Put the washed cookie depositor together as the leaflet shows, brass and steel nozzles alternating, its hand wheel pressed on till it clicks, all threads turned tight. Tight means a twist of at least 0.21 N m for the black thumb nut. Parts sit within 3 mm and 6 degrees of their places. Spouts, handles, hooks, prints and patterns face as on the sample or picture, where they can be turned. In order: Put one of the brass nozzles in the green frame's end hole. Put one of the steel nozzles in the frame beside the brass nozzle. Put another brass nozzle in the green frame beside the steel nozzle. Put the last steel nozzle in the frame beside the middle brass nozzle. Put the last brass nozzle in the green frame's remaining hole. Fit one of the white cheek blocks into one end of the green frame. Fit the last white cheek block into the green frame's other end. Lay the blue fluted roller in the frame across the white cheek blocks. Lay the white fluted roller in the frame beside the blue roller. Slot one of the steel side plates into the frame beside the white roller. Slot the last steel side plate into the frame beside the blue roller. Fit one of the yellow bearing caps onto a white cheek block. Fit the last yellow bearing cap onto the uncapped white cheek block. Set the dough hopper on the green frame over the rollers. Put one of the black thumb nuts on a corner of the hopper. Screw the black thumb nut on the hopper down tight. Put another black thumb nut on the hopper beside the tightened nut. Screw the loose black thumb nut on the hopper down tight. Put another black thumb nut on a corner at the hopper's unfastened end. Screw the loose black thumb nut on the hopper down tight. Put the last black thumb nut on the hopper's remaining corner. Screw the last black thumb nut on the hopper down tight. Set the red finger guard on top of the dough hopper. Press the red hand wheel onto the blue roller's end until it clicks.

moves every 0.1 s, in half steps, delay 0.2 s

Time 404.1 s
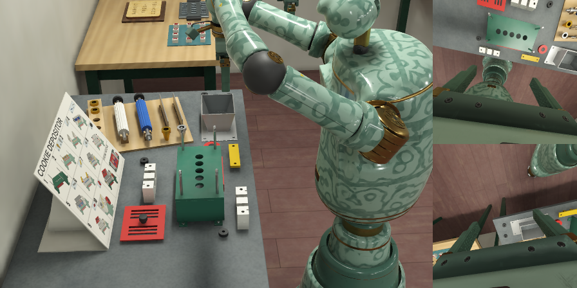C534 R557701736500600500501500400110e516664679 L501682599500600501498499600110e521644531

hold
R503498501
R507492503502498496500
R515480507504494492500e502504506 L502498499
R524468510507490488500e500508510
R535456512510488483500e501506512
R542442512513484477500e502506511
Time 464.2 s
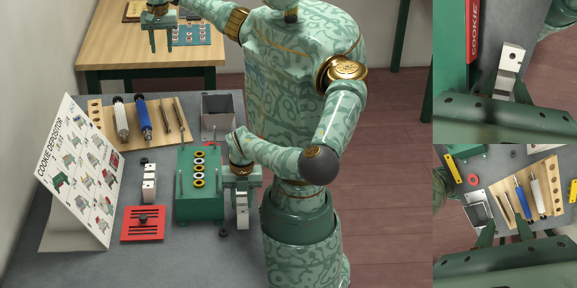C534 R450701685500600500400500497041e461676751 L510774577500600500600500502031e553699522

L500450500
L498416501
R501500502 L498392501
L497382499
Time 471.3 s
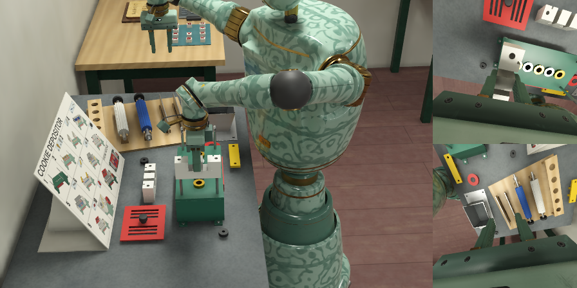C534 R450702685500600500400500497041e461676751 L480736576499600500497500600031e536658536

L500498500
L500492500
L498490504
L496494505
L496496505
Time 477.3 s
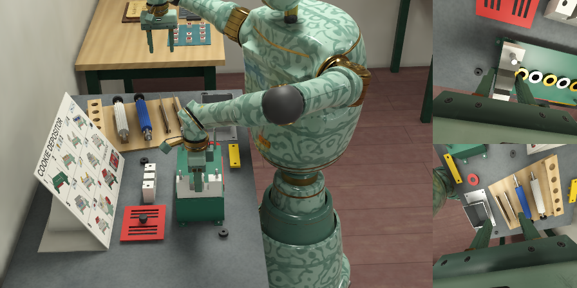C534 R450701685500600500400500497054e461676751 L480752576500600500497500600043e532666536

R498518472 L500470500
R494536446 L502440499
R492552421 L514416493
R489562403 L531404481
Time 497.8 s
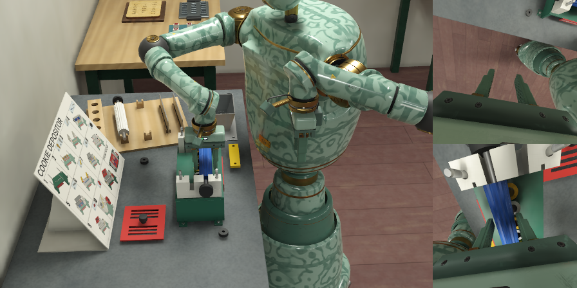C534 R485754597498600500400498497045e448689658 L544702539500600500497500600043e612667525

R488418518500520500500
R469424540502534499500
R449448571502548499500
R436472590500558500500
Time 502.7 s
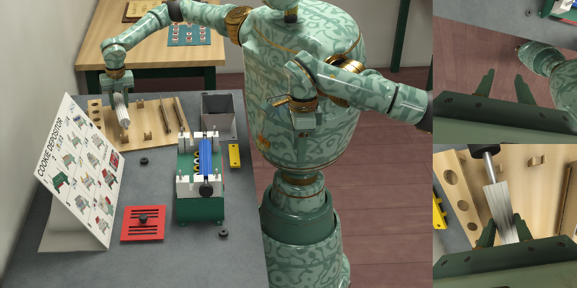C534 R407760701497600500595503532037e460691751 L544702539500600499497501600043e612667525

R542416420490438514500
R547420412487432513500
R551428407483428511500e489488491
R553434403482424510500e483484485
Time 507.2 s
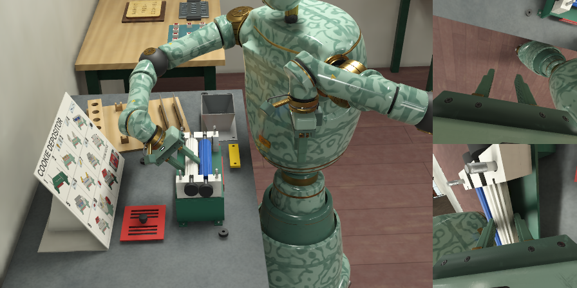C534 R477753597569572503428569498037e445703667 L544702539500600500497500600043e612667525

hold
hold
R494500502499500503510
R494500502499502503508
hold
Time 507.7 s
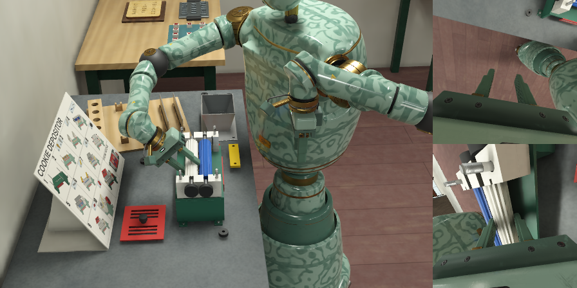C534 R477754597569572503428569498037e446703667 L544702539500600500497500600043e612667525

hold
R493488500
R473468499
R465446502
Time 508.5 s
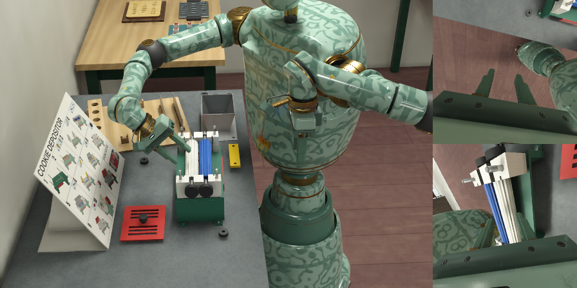C534 R469741597567574503426567498045e444696667 L544702539500600500497500600043e612667525

R461476614501502530500
R462502618501502533500
R462522618501502533500
R463542612501502530500
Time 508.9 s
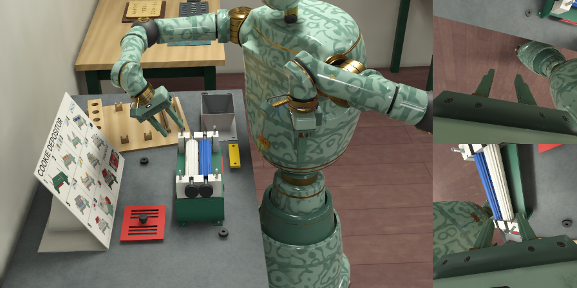C534 R461733618550586501414550499045e438686687 L544702539500600500497500600043e612667525

R465564604501500530500
R470572588501500526500
R480566570502500518500
R487544545502500511500
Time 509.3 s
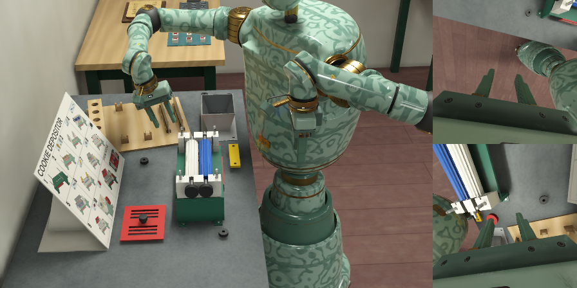C534 R454741638531595500405531500045e439685711 L544702539500600500497500600043e612667525

R494520519501500504500
hold
hold
hold
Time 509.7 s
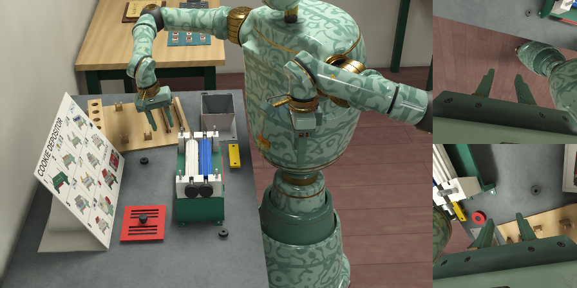C534 R451751649523597500403523500045e442688721 L544702539500600500497500600043e612667525

B496499503
B486497512
R504498502 B472494525
B459490536
B449487543
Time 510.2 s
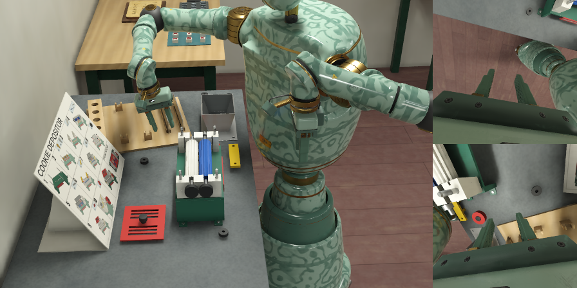C534 R452752648523597501403523499045e443688721 L546703540501600500496500600043e616667527

B445486546
B446486546
B451487542
B461490534
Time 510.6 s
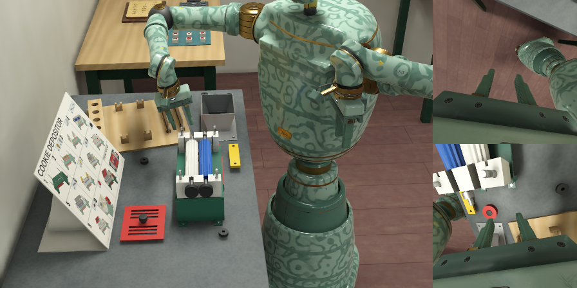C534 R469751651522597504403523487045e450688721 L576702555500600500483500599043e645667550

B474494523
B488497511
hold
hold
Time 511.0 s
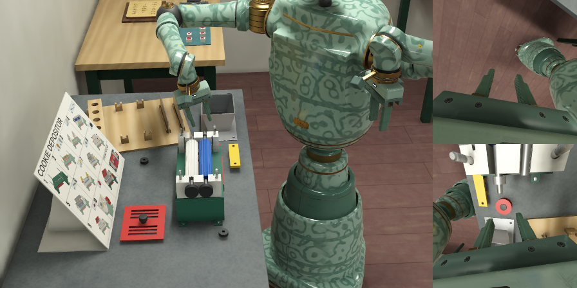C534 R481751655522597506405522477045e455688722 L597702570500600499474501597043e667667573

hold
hold
hold
hold
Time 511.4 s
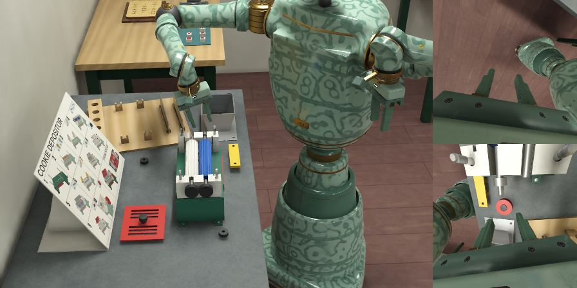C534 R482751654522597506405523477045e455688722 L598702571500600500473500596043e668667574

R483498521499500503479
R466498545
R450496568497500507500
R437496582498502511500
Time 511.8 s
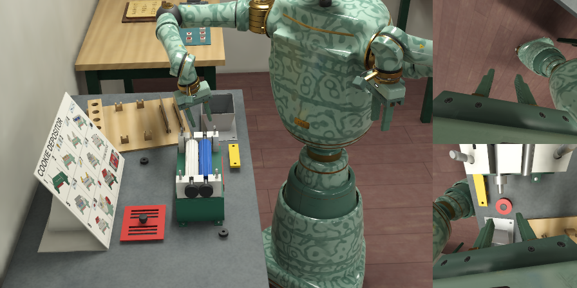C534 R480751656521598506405522476043e455687724 L598702570500600500473500596043e668667574

R432496588497502514500
R432496588497500514500
R430496589497500514500
R430498589497502514500
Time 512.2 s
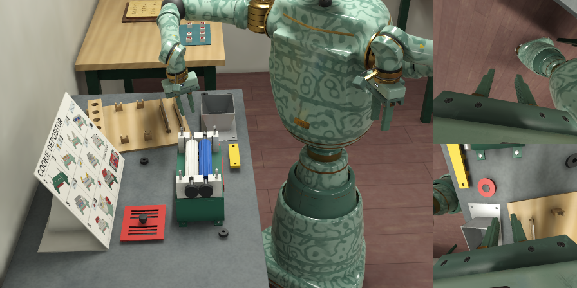C534 R469751670516599504404516477024e460686743 L598702571500600500473500596043e668667574

R432504588497502514500
R436512580497500514500
R458528553500500510500
R481540525
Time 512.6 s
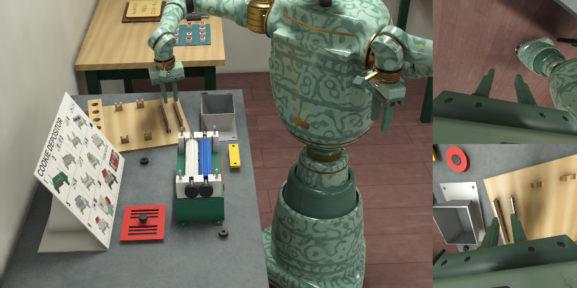C534 R452750692505600500403505478024e469686761 L598702571500600500473500596043e668667574

R493530507
R498510501
hold
hold
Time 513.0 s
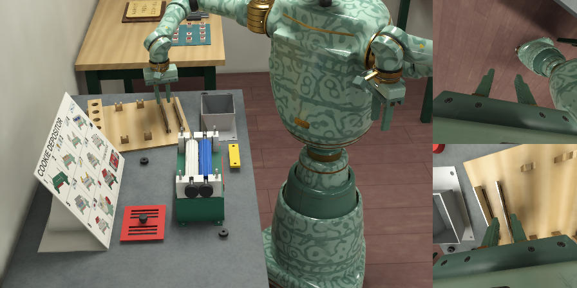C534 R446757699501600500403501478024e472687765 L598702571500600500473500596043e668667574

R500524500499500503500
R499548503
R499548503
R501534502
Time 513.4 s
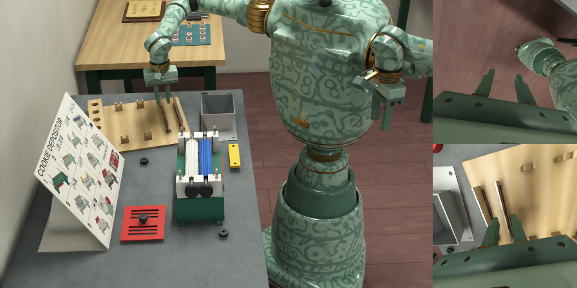C534 R446759699500600500403500478024e472687765 L598702571500600500473500596043e668667574

R500516500
R500504500
hold
hold
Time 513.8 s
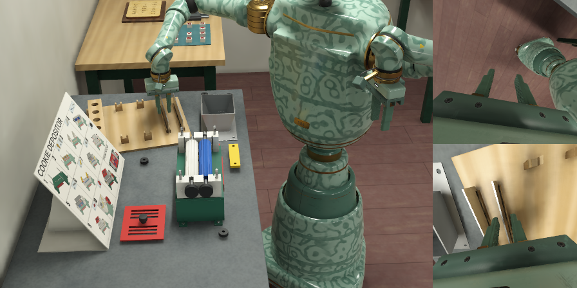C534 R446767699500600500403500477024e471688764 L598702571500600500473500596043e668667574

R501500502500500500476
hold
hold
hold
R500484500
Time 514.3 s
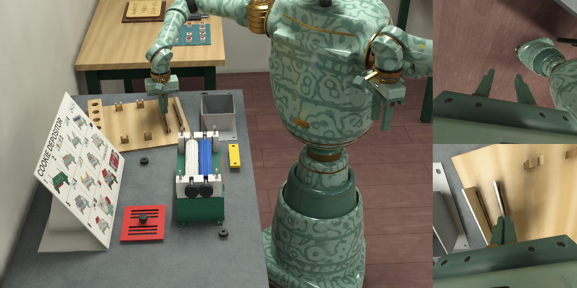C534 R446767699500600500403500477003e471688764 L598702571500600500473500596043e668667574

R499456498
R500428493
R504404481500502500500
R510398462
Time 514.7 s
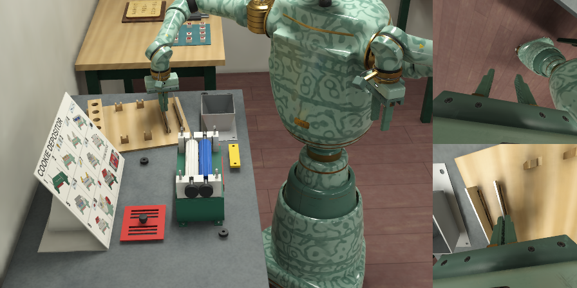C534 R446763699500600500403500478003e472688765 L598702571500600500473500596043e668667574

R515404441500504500500
R517414425500504500500e460482445
R518420417500504500500e457474430
R521426413500504500500e460466423
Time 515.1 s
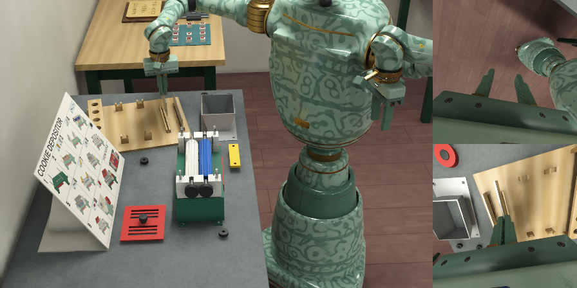C534 R448743692500600500402500480003e469686762 L598702571500600500473501596043e668667574

R521432410500506500500
R522442405500506500500
R523454399500504500500
R523466392500504500500
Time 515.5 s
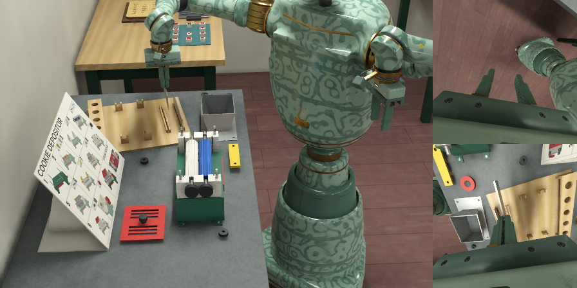C534 R452727673500600500401500484003e461679745 L598702571500600500473501596043e668666574

R525478391498506501500
R527490390498506501500
R524498389500506500500
R525502388500506500500
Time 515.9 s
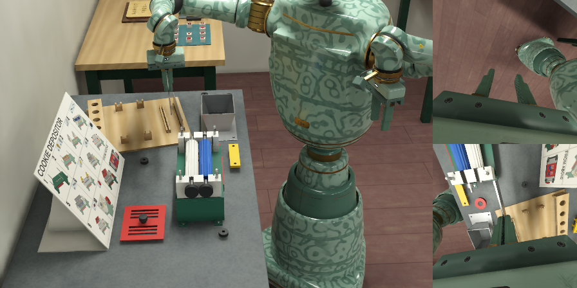C534 R457719650500600501401500488003e456674722 L598702571500600500473501596043e668667574

R525506388498506501500
R524510389498504501500
R524514389497504499500
R523520392498504501500
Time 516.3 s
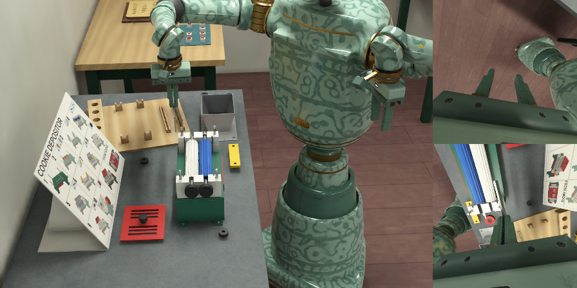C534 R463719626500600501400500493003e458673698 L598702571500600499473501596043e668667574

R523526395498504501500
R517538415498504501500
R509550453
R501544484
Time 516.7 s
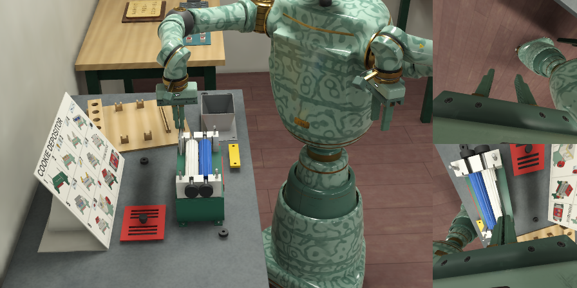C534 R469724602500600500400500496003e468675674 L598702571500600499473501596043e668666574

R497522499
hold
hold
hold
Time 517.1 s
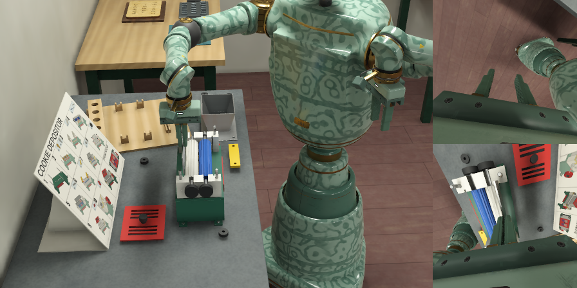C534 R470732595500600500400500497003e472680668 L598702571500600500473501596043e668667574

hold
hold
R499498503
R499498503
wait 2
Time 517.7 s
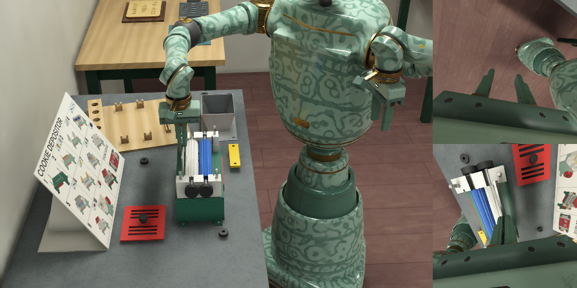C534 R470732595500600500400500497003e472680669 L598702571500600500473500596043e668667574

R501500502506500501500
R499504503507500503500
R501506502
R501504502
R502502503502500499500
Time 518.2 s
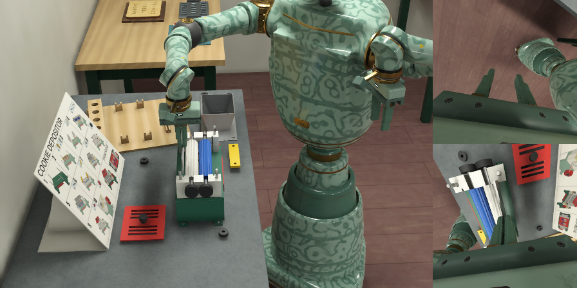C534 R470733596499600502400499497003e473680667 L598702571500600500473500596043e668667574

R504502502
hold
R500500500
R498498501
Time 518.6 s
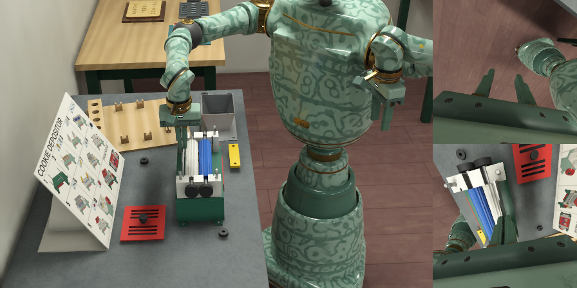C534 R470734596499600503400499497003e473680667 L598702571500600500473500596043e668667574

R497498502
R498498501
R500500500
R502500499
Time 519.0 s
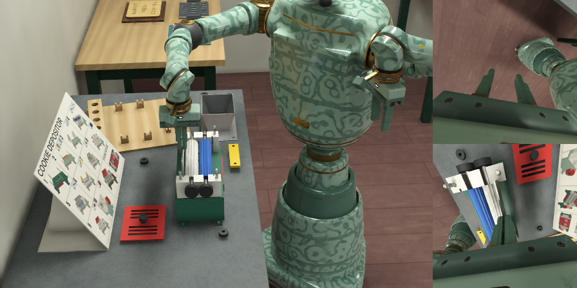C534 R470734596499600503400499497003e473680667 L598702571500600500473500596043e668667574

R502500499498502501500
hold
R503500501497502499500
hold
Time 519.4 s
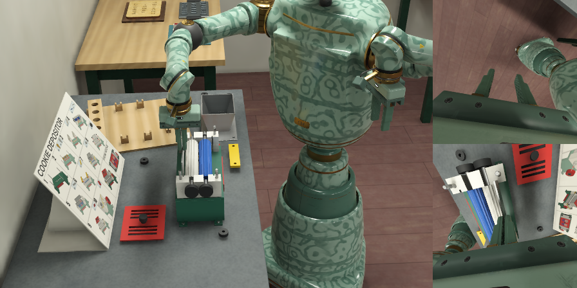C534 R470735595499600503400499497003e473681667 L598702571500600500473500596043e668667574

R500500500497500499500
R498498501497498499500
R498498501498498501500
hold
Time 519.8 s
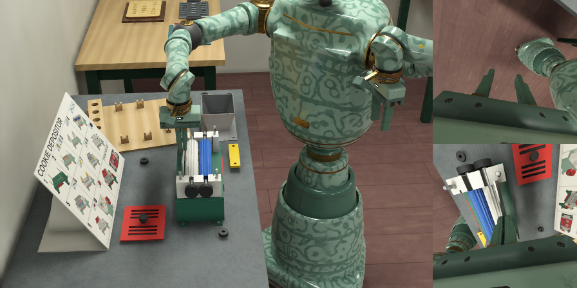C534 R470735595499600502400499497003e472681667 L598702571500600500473500596043e668667574

R499500503
R499502503
R499502503500500500500
hold
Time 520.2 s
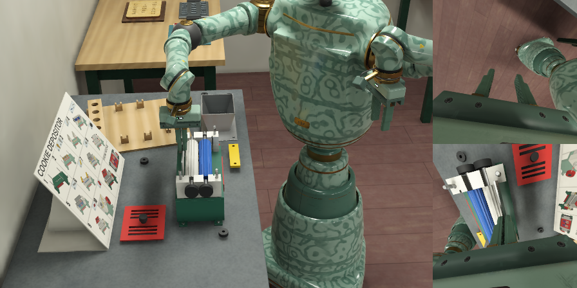C534 R470736595499600501400499497003e472681668 L598702571500600500473500596043e668667574

R501498502
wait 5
R503496501
hold
hold
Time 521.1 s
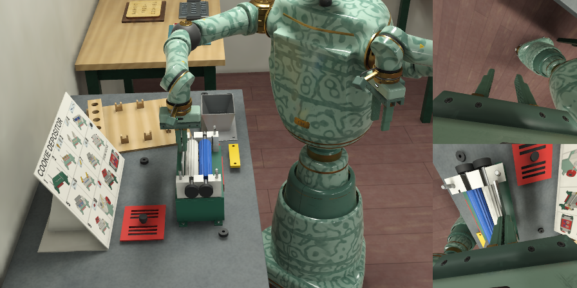C534 R470736596499600501400499497003e472682668 L598702571500600500473500596043e668667574

R501498502
hold
R501498502503500501500
R501502502
R501522502503500501500
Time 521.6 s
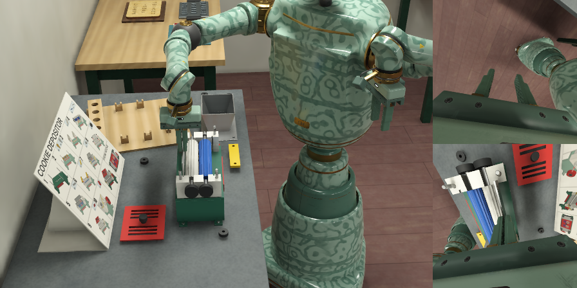C534 R470736596499600501400499497003e472682668 L598702571500600500473500596043e668667574

R499544503
R499544503
R501534502
R501522502
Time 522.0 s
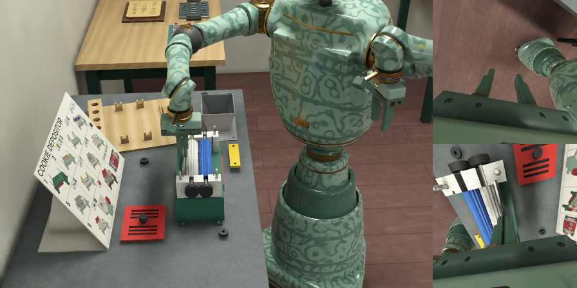C534 R470743596498600502400499497003e472684667 L598702571500600500473500596043e668667574

R501514502
R501508502
R501504502
hold
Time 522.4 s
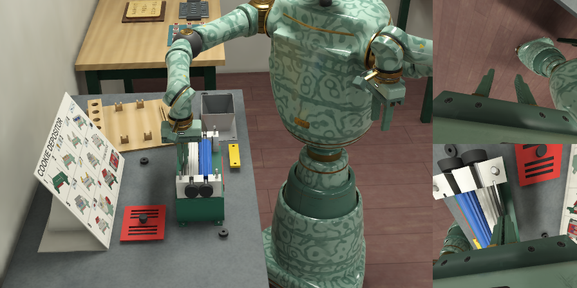C534 R470747596498600502400499497003e473688667 L598702571500600500473500596043e668667574

hold
R501504502503500501510
R501504502503500501506
R501502502
